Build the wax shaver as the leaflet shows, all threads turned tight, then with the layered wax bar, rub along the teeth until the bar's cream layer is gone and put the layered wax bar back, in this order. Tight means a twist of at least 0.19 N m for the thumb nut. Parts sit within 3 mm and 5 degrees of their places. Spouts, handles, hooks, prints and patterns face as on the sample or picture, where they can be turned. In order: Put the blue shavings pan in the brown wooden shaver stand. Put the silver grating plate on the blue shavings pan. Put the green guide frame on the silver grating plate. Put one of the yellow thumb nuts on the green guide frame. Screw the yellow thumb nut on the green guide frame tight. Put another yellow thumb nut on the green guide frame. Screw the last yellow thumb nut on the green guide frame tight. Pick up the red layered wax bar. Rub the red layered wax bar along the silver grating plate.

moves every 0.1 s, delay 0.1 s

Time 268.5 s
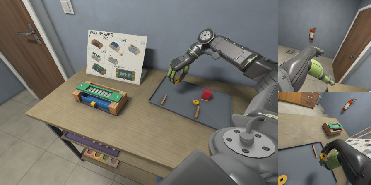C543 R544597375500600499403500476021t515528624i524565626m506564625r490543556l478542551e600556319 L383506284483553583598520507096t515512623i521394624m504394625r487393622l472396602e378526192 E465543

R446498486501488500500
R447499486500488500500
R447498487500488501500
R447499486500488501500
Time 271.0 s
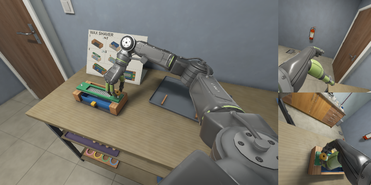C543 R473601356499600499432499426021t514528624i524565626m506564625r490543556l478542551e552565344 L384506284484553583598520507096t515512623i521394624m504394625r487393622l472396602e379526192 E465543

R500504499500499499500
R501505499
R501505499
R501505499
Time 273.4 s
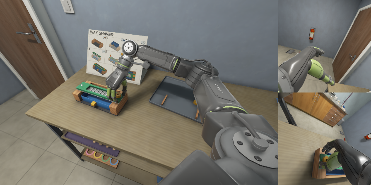C543 R477604353500600500432501426034t515522625i524571626m506572625r490541565l479539559e557566343 L384506283484553583598520506096t515512623i521394624m504394625r487393622l472396602e379526192 E465543

R472500528
R472500516m500497500
R486499497m500498500
R511499479
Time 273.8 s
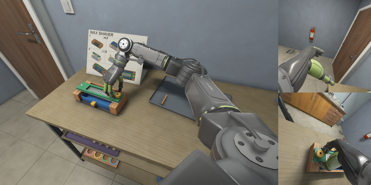C543 R469604360501600499432500426034t515523625i524572626m506572626r490541565l479539559e546566344 L383506284484553583598520507096t515512623i521394624m504394625r487393622l472396602e379526192 E465543

R530498471
R529498483
R515499502
R489500521e480496504
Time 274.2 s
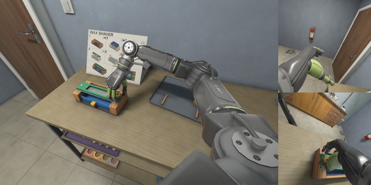C543 R477604352500600500432501426034t514522625i524571626m506571626r490541565l479539559e557567343 L384506283484553583598520506096t515512623i521394624m504394625r487393622l472396602e379526192 E465543

R471500528e459494507
R473500517e467497504
R487500497i499498499e490499501
R511498478
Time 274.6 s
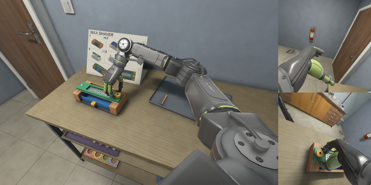C543 R469604360501600499432500426034t515523625i524572626m506571626r490541565l479539559e546566344 L383506284484553583598520507096t515512623i521394624m504394625r487393622l472396602e379526192 E465543

R530497470
R529499483
R514500503
R489500521
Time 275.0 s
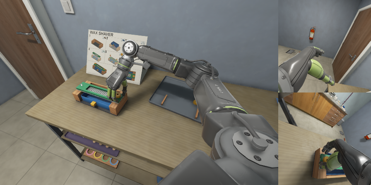C543 R477604352500600501432501426034t514522625i523571625m506571626r490541565l479539559e557566343 L384506283484553583598520506096t515512623i521394624m504394625r487393622l472396602e379526192 E465543

R471500528
R473499516
R488499496i500498500
R512498478e519500499
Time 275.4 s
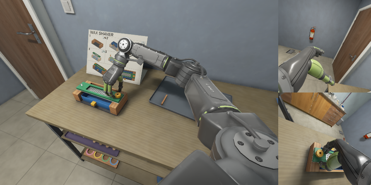C543 R469605360501600499432500426034t515523625i524572625m506571626r490541565l479539559e546566344 L383506284484553583598520507096t515512623i521394624m504394625r487393622l472396602e379526192 E465543

R530499471e540501495
R528499483e531501495
R514499503e509501498
R490499521e480497504
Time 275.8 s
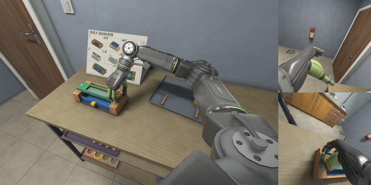C543 R476604352500600501432501426034t514522625i524571625m506571626r490541565l479539559e557566343 L384506283484553583598520506096t515512623i521394624m504394625r487393622l472396602e379526192 E465543

R472500528
R473500516
R487500496
R511499478
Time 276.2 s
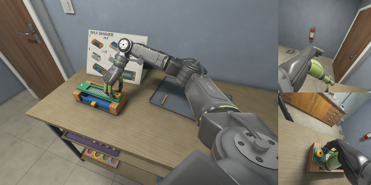C543 R469605360501600499432500426034t515523625i524572625m506571626r490541565l479539559e546566344 L383507284484553583598520507096t515512623i521394624m504394625r487393622l472396602e379526192 E465543

R530498471
R528498484
R514499502
R490500520
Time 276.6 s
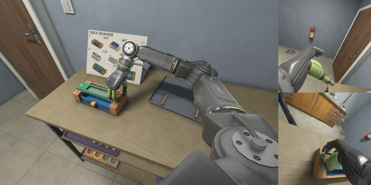C543 R476605352500600501432501426034t514522625i524571625m506571626r490541565l479539559e557567343 L384506283484553583598520506096t515512623i521394624m504394625r487393622l472396602e378526192 E465543

R472500528
R473499517
R487499497
R511499478e521500498
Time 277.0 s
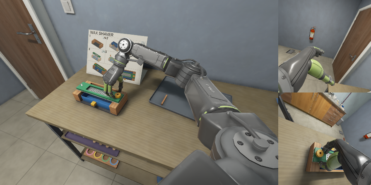C543 R469605360501600499432500426034t515523625i524572625m506571626r490541565l479539559e546567344 L383507284484553583598520507096t515512623i521394624m504394625r487393622l472396602e379526192 E465543

R530498470e541500495
R529499483e532500495
R514499503
R489500521
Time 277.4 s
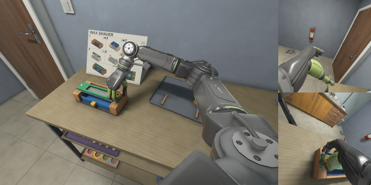C543 R477605352500600501432501426034t514522625i524571625m506571626r490541565l479539559e557567343 L384506283484553583598520506096t515512623i521394624m504394625r487393622l472396602e379526192 E465543

R471500528
R473500516
R487499497
R511498478
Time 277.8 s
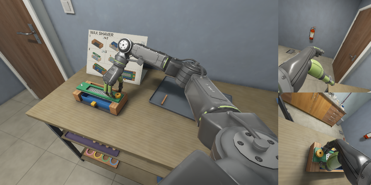C543 R469605360501600499432500426034t515523625i524572625m506571626r490541565l479539559e546566344 L383507284484553583598520507096t515512623i521394624m504394625r487393622l472396602e379526192 E465543

R530498470
R529499483e533499495
R514499503
R490500521
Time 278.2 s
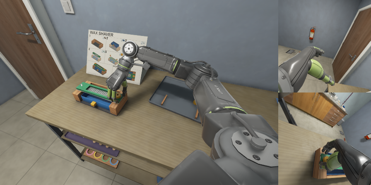C543 R477605352500600501432501426034t514522625i524571625m506571626r490541565l479539559e557567343 L384506283484553583598520506096t515512623i521394624m504394625r487393622l472396602e379526192 E465543

R472500528
R473499516
R487499497
R511498479
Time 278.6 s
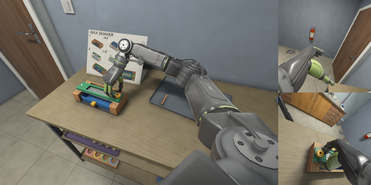C543 R469605360501600499432500426034t515523625i524572625m506571626r490541565l479539559e546566344 L383506284484553583598520507096t515512623i521394624m504394625r487393622l472396602e379526192 E465543

R529498471
R528499483
R514499501
R489499520e480497504
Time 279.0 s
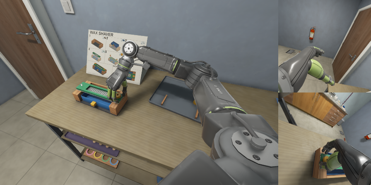C543 R477605352500600501432501426034t514522625i524571625m506571626r490541565l479539559e557567342 L384506283484553583598520506096t515512623i521394624m504394625r487393622l472396602e379526192 E465543

R471500528e459494507
R474500517
R488499497
R512498478
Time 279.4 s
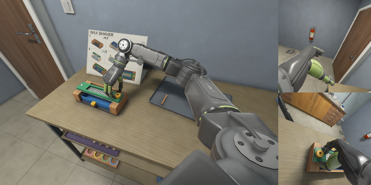C543 R469605360501600500432500426033t515523625i524571625m506571626r490541565l479539559e547566344 L383507284484553583598520507096t515512623i521394624m504394625r487393622l472396602e379526192 E465543

R530498471
R528498483
R513499501
R489500520
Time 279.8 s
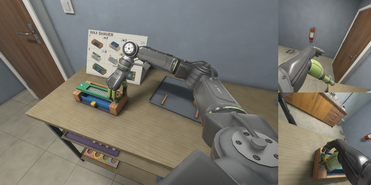C543 R477605352500600501432501426034t514522625i524571625m506571626r490541565l479539559e557567343 L384506283484553583598520506096t515512623i521394624m504394625r487393622l472396602e379526192 E465543

R472500528
R474499517
R487499497e489496502
R512499479e522499498
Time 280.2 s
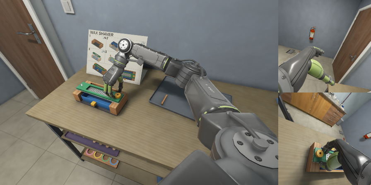C543 R469605360501600499432500426034t515523625i524572625m506571626r490541565l479539559e546567344 L383507284484553583598520507096t515512623i521394624m504394625r487393622l472396602e379526192 E465543

R529498472
R518499488
R498500509
R491500512
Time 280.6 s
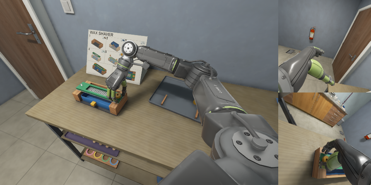C543 R475605353500600500432500426034t515522625i524571625m506571626r490541565l479539559e555567343 L384506283484553583598520506096t515512623i521394624m504394625r487393622l472396602e378526192 E465543

R495500505
hold
hold
hold
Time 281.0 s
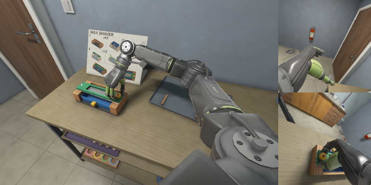C543 R473605356501600500432500426033t515523625i524571625m506571626r490541565l479539559e552567343 L384506284484553583598520506096t515512623i521394624m504394625r487393622l472396602e379526192 E465543

hold
R490498505499500500500
R484497506
R502497491
